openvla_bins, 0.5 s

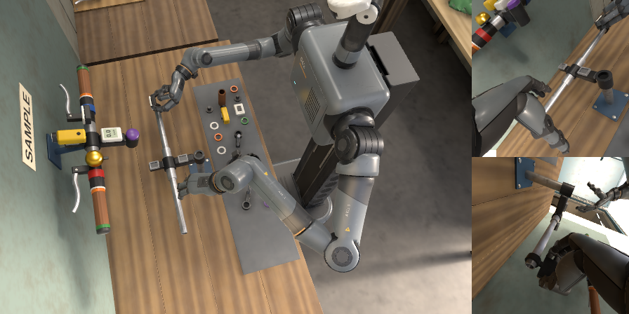R -299 -207 1343, -92 34 17, 25 88 -40, 39, tips 18 19 123, 26 75 125, 6 75 124, -14 43 57. L -111 105 1160, -4 41 91, 99 12 -1, 96, tips 17 13 122, 29 -106 123, 6 -107 125, -18 -107 121. Base. Camera 2210, 3 -41 -91

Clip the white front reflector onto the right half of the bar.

129 131 127 128 128 128 65 127 128 128 128 128 128 128 128 128 128 128 128 128 128 128 128 128 128 255 128 128 128 128 128 128 128 128 128 128 128 128 128 128 128
